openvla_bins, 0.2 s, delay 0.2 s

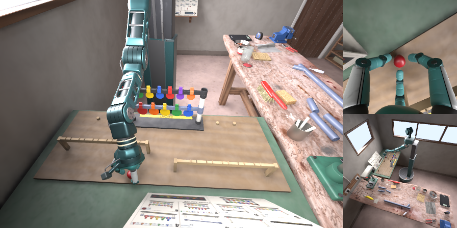R -152 220 579, -13 74 66, -45 -64 63, 45, tips 0 -31 153, 26 15 152, -26 15 153. Base. Camera 612, 1 -71 -71

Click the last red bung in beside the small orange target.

128 128 128 128 128 128 76 128 129 128 127 128 128 129 127 128 128 128 128
